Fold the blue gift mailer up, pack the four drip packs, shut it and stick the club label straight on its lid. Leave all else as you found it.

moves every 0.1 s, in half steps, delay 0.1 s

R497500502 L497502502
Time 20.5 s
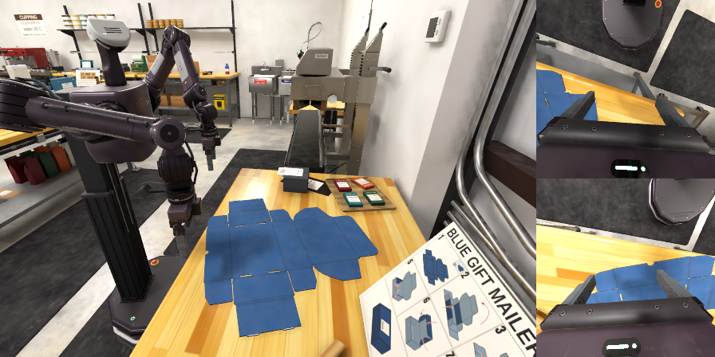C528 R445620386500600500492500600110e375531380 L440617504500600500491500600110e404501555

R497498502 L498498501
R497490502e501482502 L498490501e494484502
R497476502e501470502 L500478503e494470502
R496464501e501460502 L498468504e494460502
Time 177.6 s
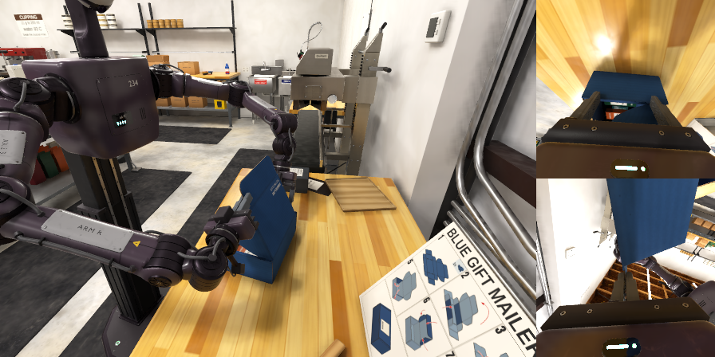C528 R486588390529484594414538533002e385565339 L506630440485590460593500464090e471550524

hold
R491506504496500489500
R485510506491500478500
R482512509490500474500
R482514509489500472500
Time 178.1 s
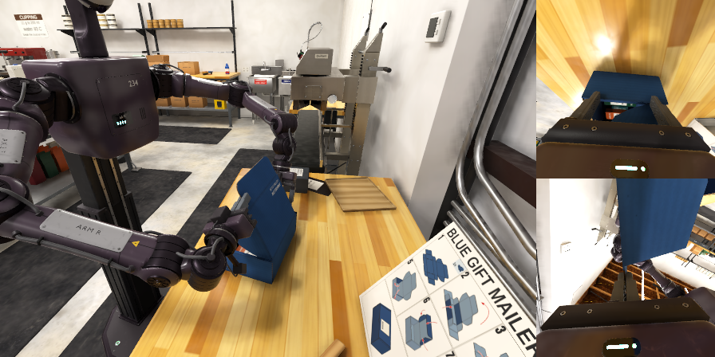C528 R485588390528485595419549532002e385564338 L506630440484590460593500464090e471550524

R480516510489498472500
R480518510490498474500
R478520511490498474500
R486516508488498470500
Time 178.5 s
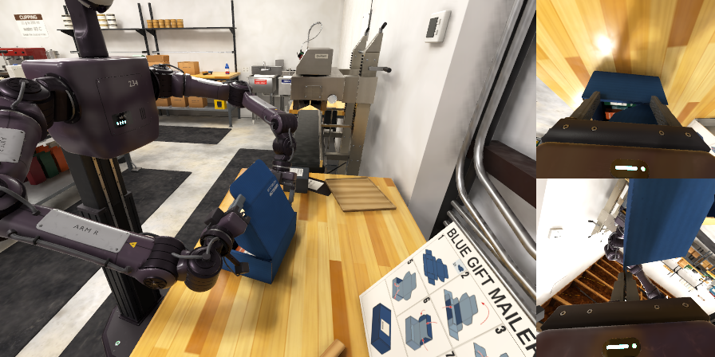C528 R481591392525487596431567527002e384563337 L506631440484590460593500464090e471550523

R490514506488498470500
R490514506488500470500
R488514507487500468500
R490514506487500468500
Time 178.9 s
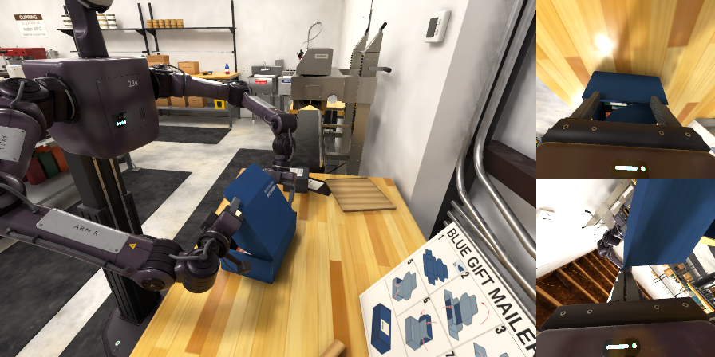C528 R478594393522490597447582521002e385561337 L506631440485590460593500464090e471550523

R490514506488500470500
R490514506487500468500
R491514506487500468500
R491514506487500468500
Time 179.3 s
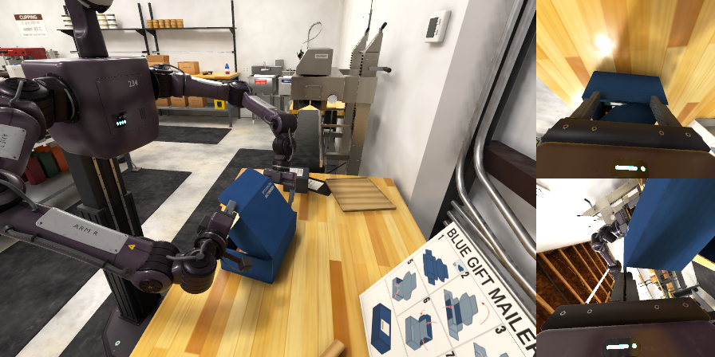C528 R475597394520493598466593513002e385559336 L506631440485590460593500464090e471550523

R491516506488500470500
R491516506488500470500
R491516506488500470500
R491518506488500470500
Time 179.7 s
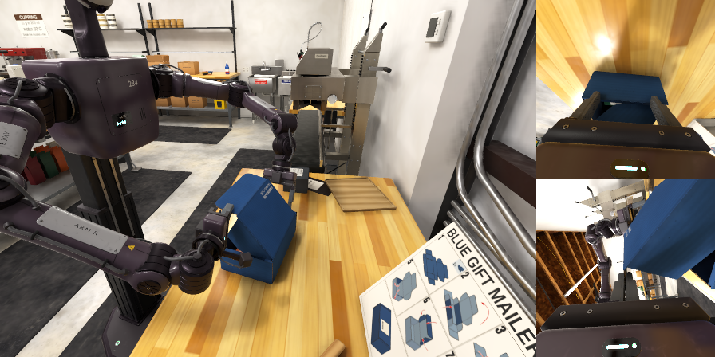C528 R473600394519497598487599505002e386557336 L506631440485590460593500464090e471550523

R493516505488500470500e513484499
R493516505488500470500e513484501
R495518504488500470500
R495518504488500470500
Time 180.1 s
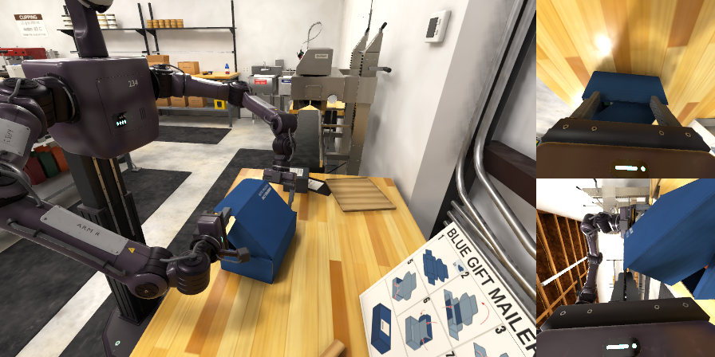C528 R472603395519501598509600497002e387555336 L506631440485590460593500464090e471550523

R495518504488500470500
R495518504489500472500
R495518504489500472500
R497518503488500470500
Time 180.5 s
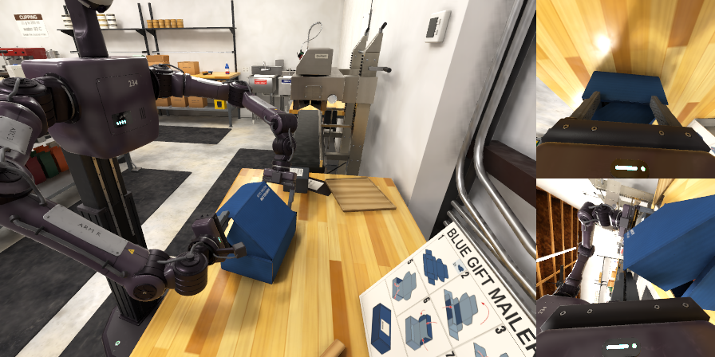C528 R471607395520505598530595489002e389554336 L506631440485590460593500464090e471550523

R501516502486500465500
R503516501484500459500
R506512500483500457500
R506512500483500457500
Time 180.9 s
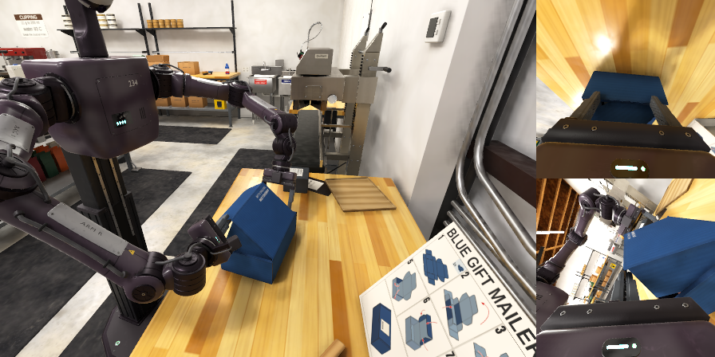C528 R471610395522510597555581479002e391552337 L506631440485590460593500464090e471550523

R508510499483500457500
R506508500485500463513e500484496
R503500501496500491500
R497492503509500522528
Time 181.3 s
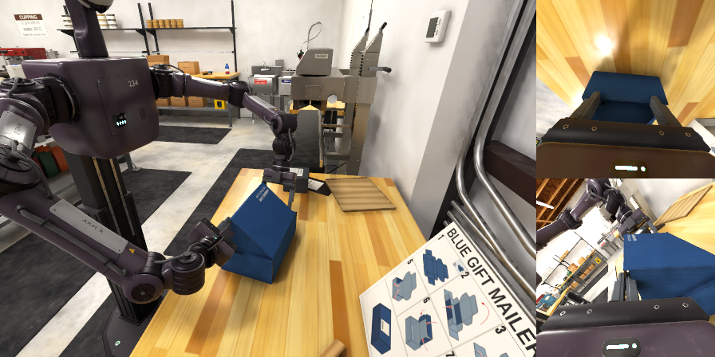C528 R472611395526514596574561472002e392549337 L506631440484590460593500464090e471550523

R495488504514500535500
R497488503516500539500
R497486503521500552500
R493482499524500561500
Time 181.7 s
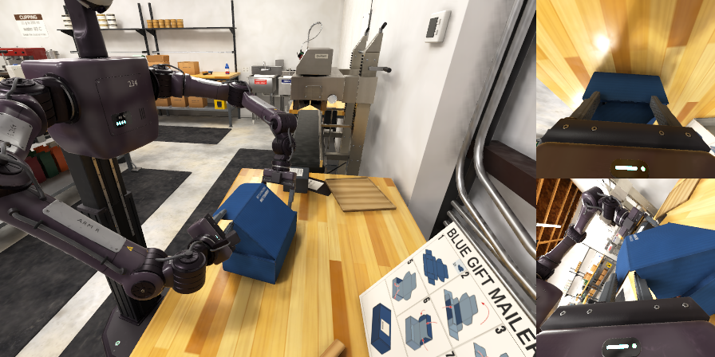C528 R472608395522510597554582479030e390551336 L506631440485591460593499464090e471550524

R487482462517500543500
R484488427507500519500
R488496442
hold
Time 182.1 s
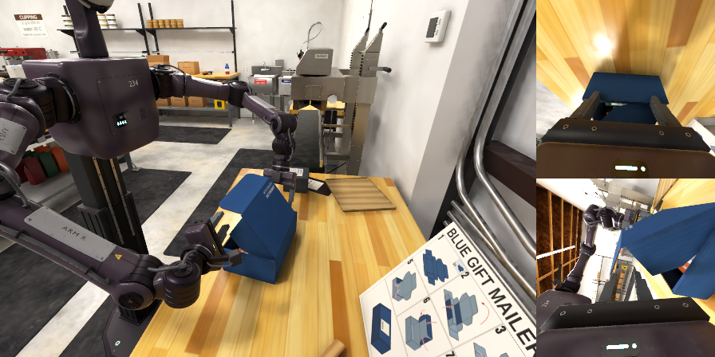C528 R469604385521506598530595488030e385554334 L506631440485590460593499464090e471550524

hold
hold
hold
R504484499503512525538
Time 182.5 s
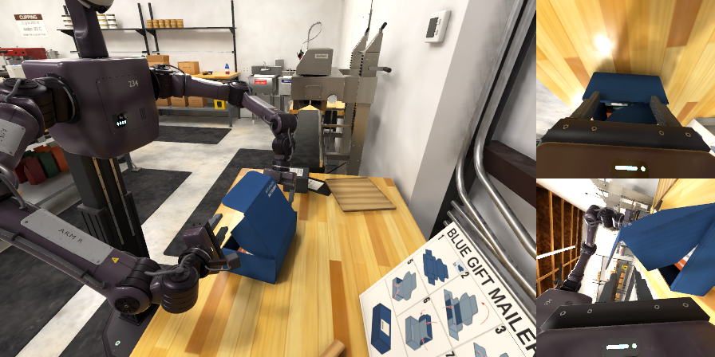C528 R469604385520505598530595489030e384554334 L506631440485590460593499464090e471550524

R507466497507524549500
R508460499509526555500
R508462499510526556500
R510462498508528557500
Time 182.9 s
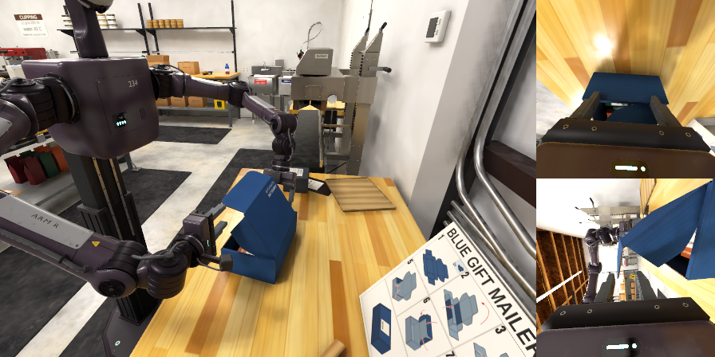C528 R471597384533510594495600492045e378547331 L506631440485590460593499464090e471550524

R507462497507528555500
R506464498509526555500
R508466499509526555500e469462493
R510466503507528555500
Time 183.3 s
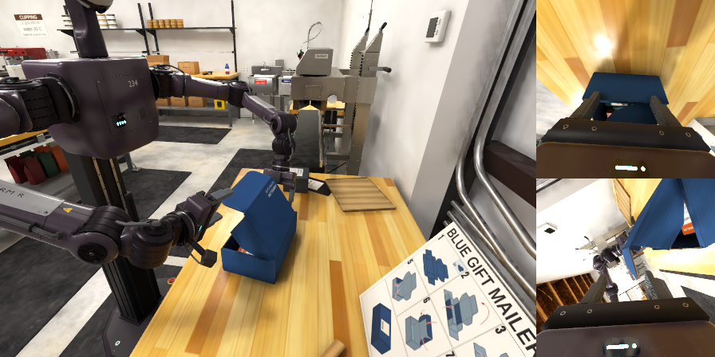C528 R473589383546521586452588504068e367539328 L506631440485591460593499464090e471550524

R509468507505530556500
R512472515501530556500
R516474524498530555500
R523482542490532549500
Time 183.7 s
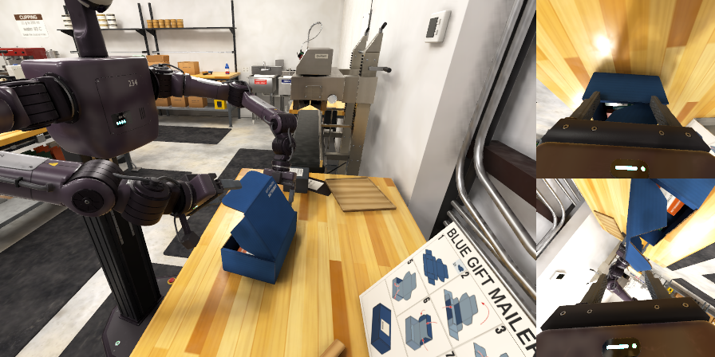C528 R475581385552541575423560520068e363532327 L506631440485591460593499464090e471550524

R531494561481532544500e563448513
R537506576472526533500
R540516583466520522500
R539522588464518519500
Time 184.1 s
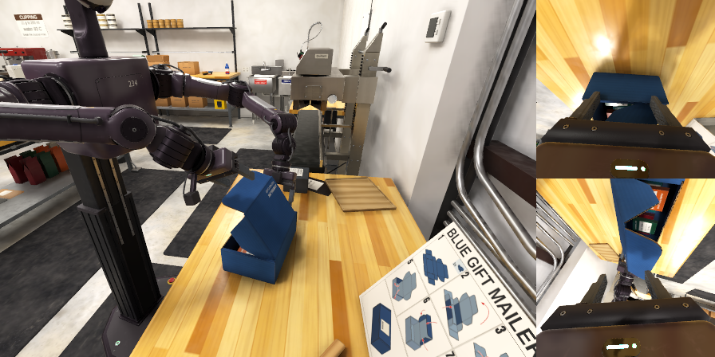C528 R483581399550567555414540530068e375523330 L506631440485591460593499464090e471550524

R537520587464518517500e625436577
R537520587463518515500e627434602
R534518579465516514500
R518510551478510509500
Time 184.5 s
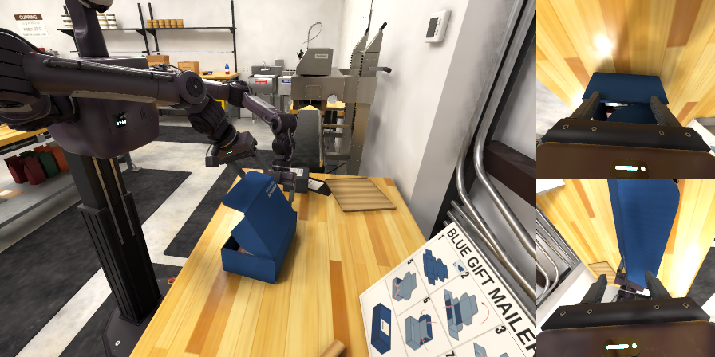C528 R491585418547584527413538531068e402511346 L506631440485590460593499464090e471550524

R505504517
hold
hold
hold
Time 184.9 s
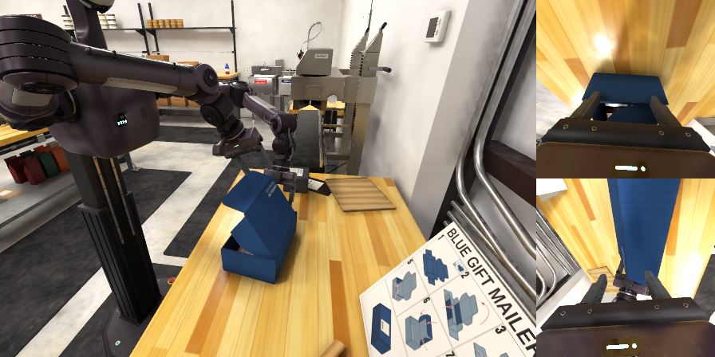C528 R493586422545587520413538531068e411508356 L506631440485590460593499464090e471550524

hold
R496502501
hold
R497502497
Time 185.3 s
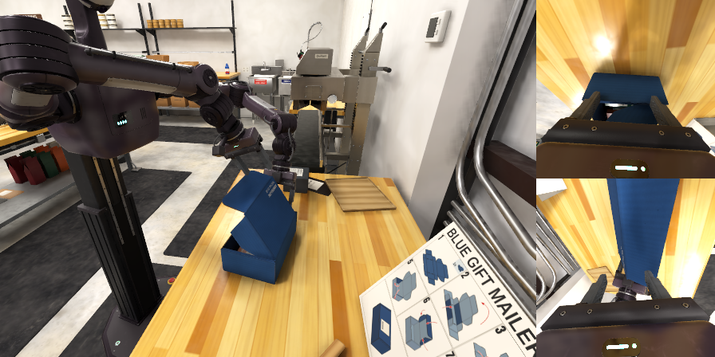C528 R493586422545587520413538531068e411508356 L506631440485590460593499464090e471550524

hold
hold
hold
R495524498
R492546497
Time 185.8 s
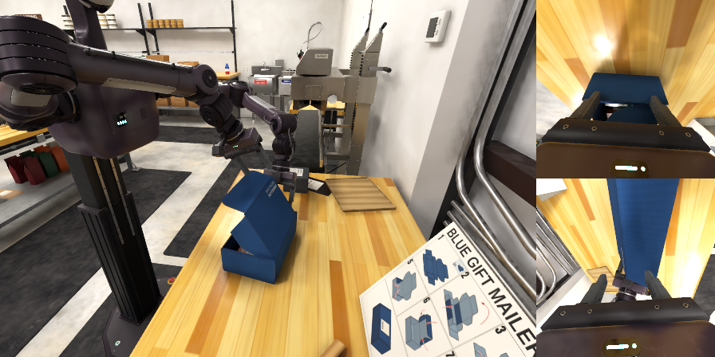C528 R493586422545587520413538531068e411508356 L506631440485590460593499464090e471550524

R481558501
R473562507
R476562505e507518501
R487558501e509514505
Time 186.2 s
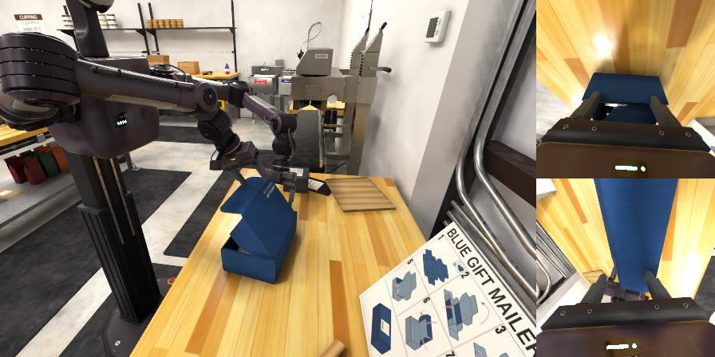C528 R489597423545587520413538531068e412514355 L506631440485590460593499464090e471550524

R499548498
R507538495501500502500
R512532493502500506500
R516530491503500512500
